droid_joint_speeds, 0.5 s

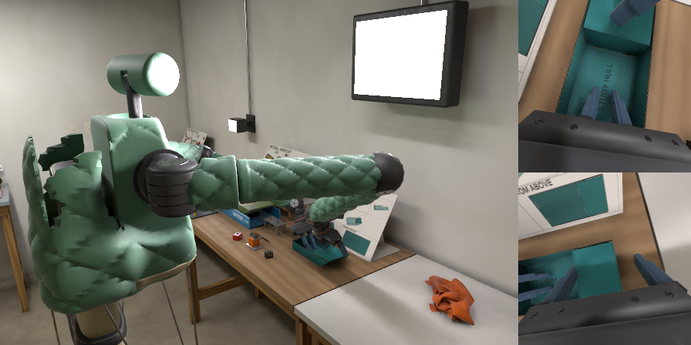R joints 92 24 -124 103 47 -58 -80, 794 -26 72, 50 0 -87, 1 -100 1, 102. L joints 72 43 -102 91 -73 41 -57, 787 129 17, 1 -58 -81, -100 -2 0, 21. Torso joints 847. Base. Camera -206 -1162 832, 48 83 -27, 86 -51 -4

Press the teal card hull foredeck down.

[0.10, 0.48, 0.13, 0.23, 0.05, 0.49, -0.05, 0.02, 0.13, 0.21, 0.13, 0.22, 0.20, 0.10, -0.05, 0.44, -0.003, 0.000, 0.000, 0.000]
